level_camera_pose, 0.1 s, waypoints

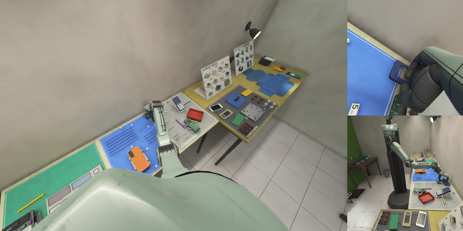R -202 801 626, 0 100 0, -57 0 82, 5, tips 22 39 128, 24 74 130, 8 53 89, -13 48 80. Base. Head 40 52. Camera 805, 0 78 62, 100 0 0
R449700407500600500443500582005t500500500i500500500m500500500r500500500 B500500500 E500500

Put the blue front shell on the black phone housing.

R449700407500600500443500582001t500505500i501494500r500500499 B499500500 E499500
